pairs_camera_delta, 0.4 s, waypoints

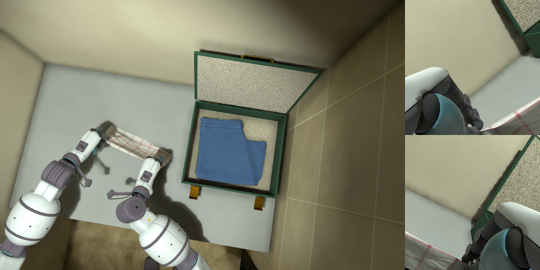R -193 117 1196, 13 -13 98, 40 -90 -17, 0, tips 21 46 154, 31 63 155, 6 58 153. L -416 15 1211, 13 -14 98, -39 90 18, 0, tips 22 -46 154, 31 -63 155, 6 -56 152. Base. Camera 1330, 0 -15 -99

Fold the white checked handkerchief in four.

R: position x=-16 y=+39 z=+20 rotation rx=+1.7 ry=+1.3 rz=-0.3 thumb thumb_x=+4 thumb_y=+34 thumb_z=-15 index index_x=-3 index_y=-23 index_z=-11 middle middle_x=+1 middle_y=-8 middle_z=-4 | L: position x=-15 y=+38 z=+20 rotation rx=+2.5 ry=+1.1 rz=-0.2 grip=+1 thumb thumb_x=+4 thumb_y=-36 thumb_z=-16 index index_x=-3 index_y=+23 index_z=-11 middle middle_x=+0 middle_y=+6 middle_z=-4 | base forward=+0 left=+0 turn_left=+0.0
